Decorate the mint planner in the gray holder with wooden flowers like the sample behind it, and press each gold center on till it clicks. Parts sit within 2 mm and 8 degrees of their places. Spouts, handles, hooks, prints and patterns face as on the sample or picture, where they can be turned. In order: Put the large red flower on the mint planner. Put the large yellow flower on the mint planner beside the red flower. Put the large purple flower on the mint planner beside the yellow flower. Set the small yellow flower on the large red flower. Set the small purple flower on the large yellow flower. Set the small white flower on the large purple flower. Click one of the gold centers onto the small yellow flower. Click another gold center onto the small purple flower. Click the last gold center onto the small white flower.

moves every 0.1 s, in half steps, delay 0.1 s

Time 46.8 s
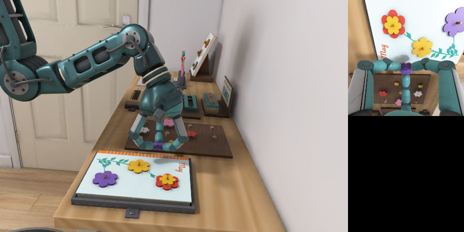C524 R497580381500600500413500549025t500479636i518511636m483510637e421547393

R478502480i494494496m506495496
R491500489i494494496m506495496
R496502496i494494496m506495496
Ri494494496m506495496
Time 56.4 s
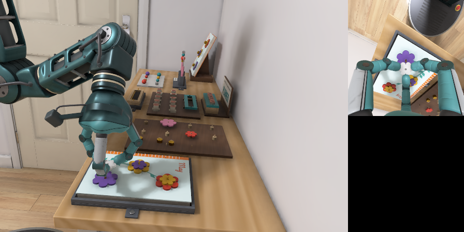C524 R474580361500600500501500600025t500478636i518510637m482510636e415548391

Ri494493495m505495496
Ri494493495m504495496
Ri494493495m504495496
Ri494493496m504495497
Ri494493495m504495497
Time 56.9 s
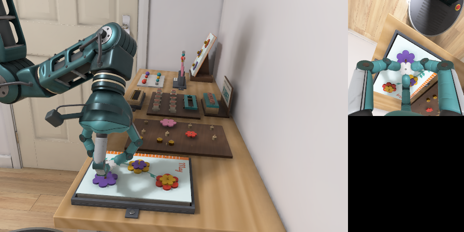C524 R474580361500600500501500600025t500478636i518510637m482510636e415548391

Ri494493495m504495497
R498504500i494493495m504495497
R494510498i494493495m504495497
R492514497i494493495m504495497
R494514498i495493495m504495497
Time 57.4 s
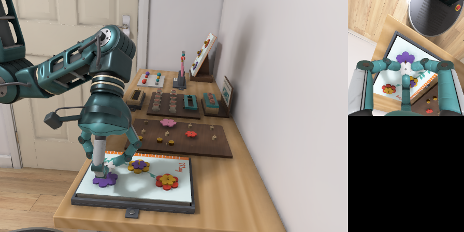C524 R473581361500600500501500600025t500478636i518510637m482510636e414548391

R498514498i495493495m504495497
R500512498i495493495m504495497
R500512500i495493495m504495497
R500512500i495493495m504495497
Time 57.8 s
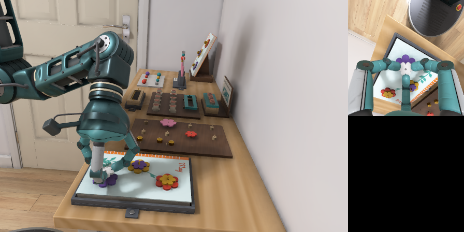C524 R473584360500600500501500600025t500478636i518510637m482510636e413549391

R500510500i495493495m504495497
R500510500i495493495m504495497
R500508500i495493495m503495497
Ri495493495m503495497
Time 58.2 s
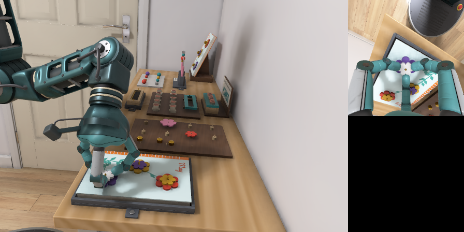C524 R473586360500600500501500600025t500478636i518510636m482510636e412549391

Ri495493495m503495497
Ri495493496m503495498
Ri495493496m503495497
Rt500503498i497496498m502497499
R500502500t500499500i499500500m501500500
Ri501501500m499501500
Rt500498500i502501500m498501500
